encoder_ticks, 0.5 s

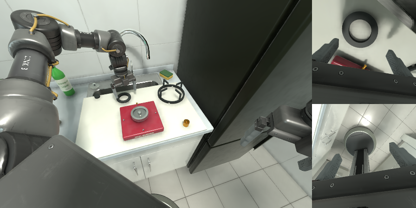R joints 129 27 -92 135 -75 36 -157, 356 -153 272, 0 0 -100, 0 -100 0, 110. L joints 114 51 -130 92 -69 14 12, 526 459 80, 0 0 -100, 89 -45 0, 110. Torso joints 747. Base. Head 28 47. Camera 121 39 563, 61 32 -73, 47 -88 0
3520,2350,1004,3580,1199,2456,258,110,3343,2627,574,3091,1264,2212,2181,110,747,0,0,2048,2368,2578

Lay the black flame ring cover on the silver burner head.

3521,2350,1004,3580,1199,2457,258,110,3309,2657,585,3060,1267,2192,2129,110,746,0,0,2048,2367,2578
